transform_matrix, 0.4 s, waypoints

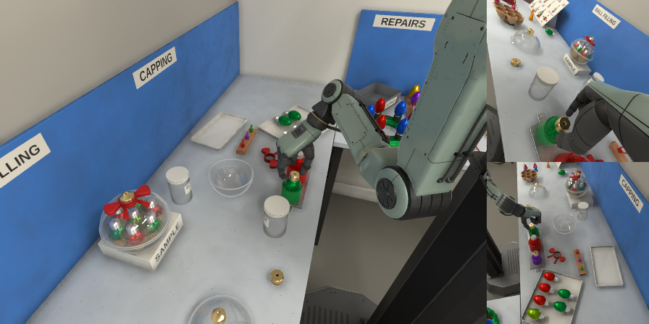R 298 -225 111, -3 -2 -100, 86 50 -4, 25, tips 20 25 148, 20 86 150, 8 52 83, -13 50 72. Base. Camera 275 452 713, 20 -74 -64, -97 -25 -1
matrix: -0.503 0.864 -0.030 0.298 0.864 0.503 -0.019 -0.225 -0.001 -0.036 -0.999 0.111; gripper: 0.025; thumb: 0.020 0.025 0.148; index: 0.020 0.086 0.150; middle: 0.008 0.052 0.083; ring: -0.013 0.050 0.072
base: 0.000 0.000 0.000

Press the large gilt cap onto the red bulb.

matrix: -0.503 0.864 -0.030 0.299 0.864 0.503 -0.019 -0.225 -0.001 -0.036 -0.999 0.120; gripper: 0.024; index: 0.020 0.087 0.150; middle: 0.008 0.053 0.090; ring: -0.013 0.048 0.079
